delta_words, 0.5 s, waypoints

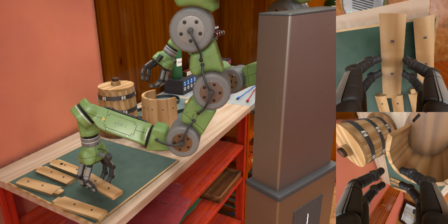R -99 362 1404, -59 80 2, 66 50 -56, 31, tips 18 -23 147, 18 23 146, -18 23 147, -18 -24 147. L -262 583 952, 2 100 4, -68 4 -73, 39, tips 18 28 146, 18 -27 146, -18 -27 146, -18 29 146. Base. Camera 643, -2 34 94, 100 5 0

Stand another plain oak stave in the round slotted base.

R right 11 up 4 near 130 tipaway 35 ccw 9 tipleft 13t500500500i500501500m500500500r500500500 L right 35 up 33 away 61 tipaway 18 tipright 8 close 15t500474490i500536485m500536485r500464485
